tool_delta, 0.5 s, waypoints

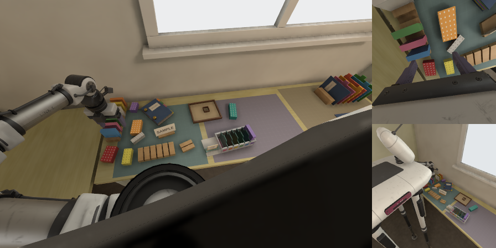R -335 518 345, 2 100 -1, 100 -2 1, 88. Base. Head -20 56. Camera 649, 0 83 56, 100 0 0

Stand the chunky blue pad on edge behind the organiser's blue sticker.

R501449523501500492500
